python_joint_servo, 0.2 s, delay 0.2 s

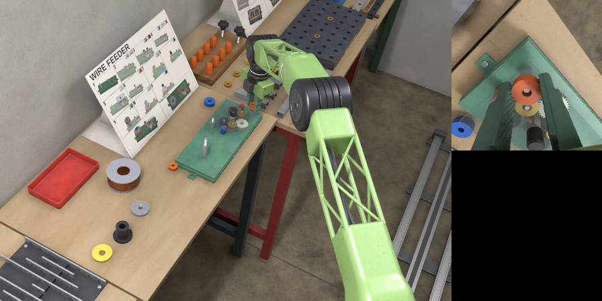R joints 19 68 48 0 63 68, 1088 -362 61, 0 0 -100, -100 -5 0, 28. Torso joints 717. Base. Camera -18 574 1352, 55 -42 -72, -53 -85 9
arm.servo_j([0.338, 1.195, 0.842, -0.004, 1.105, 1.183])
arm.gripper.move(0.028)
torso.move(0.717)
base.move(0.000, 0.000, 0.000)

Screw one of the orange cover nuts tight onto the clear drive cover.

arm.servo_j([0.338, 1.197, 0.840, -0.002, 1.108, 1.836])
arm.gripper.move(0.017)
